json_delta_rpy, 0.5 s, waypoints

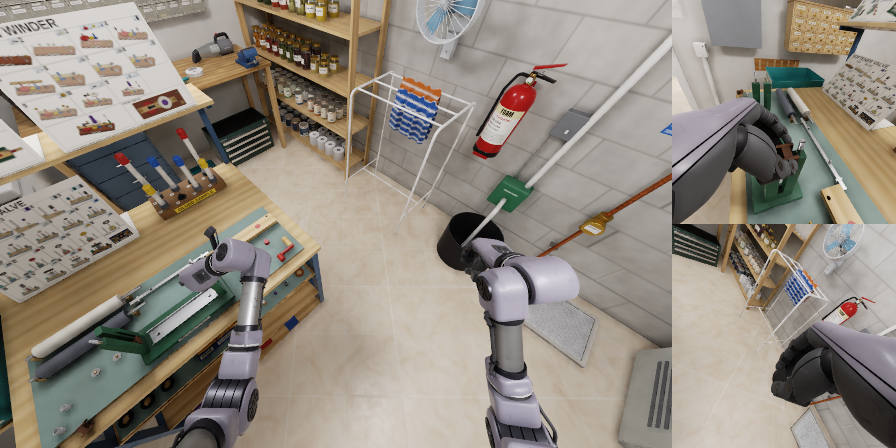R 490 -356 291, 5 -2 -100, 99 -14 5, 16, tips 15 31 124, 22 63 125, 5 62 125, -11 40 66, -27 38 59. L 512 424 216, 46 46 -76, 70 -71 0, 23, tips 15 -28 124, 22 -66 125, 5 -67 125, -12 -43 56, -28 -40 51. Base. Head 0 55. Camera 232 0 852, 57 0 -82, 0 -100 0

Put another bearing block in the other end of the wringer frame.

{"right": {"thumb": {"thumb_x": 0.0, "thumb_y": 0.0, "thumb_z": 0.3}, "index": {"index_x": -0.4, "index_y": 0.0, "index_z": 0.0}, "middle": {"middle_x": 0.0, "middle_y": 0.5, "middle_z": 0.8}, "ring": {"ring_x": -0.1, "ring_y": -0.1, "ring_z": 0.0}, "little": {"little_x": -0.4, "little_y": 0.5, "little_z": -0.2}}, "left": {"position": {"x": 0.3, "y": 0.1, "z": -67.4}, "rotation": {"roll": 0.0, "pitch": 0.4, "yaw": -0.5}, "grip": 0.08, "thumb": {"thumb_x": 1.1, "thumb_y": -9.2, "thumb_z": -2.1}, "index": {"index_x": 0.0, "index_y": 6.0, "index_z": -1.6}, "middle": {"middle_x": 0.0, "middle_y": 3.3, "middle_z": -1.0}, "ring": {"ring_x": 0.1, "ring_y": 0.4, "ring_z": 0.0}, "little": {"little_x": 0.3, "little_y": 0.4, "little_z": 0.4}}, "base": {"forward": 0.0, "left": 0.1, "turn_left": 0.0}}
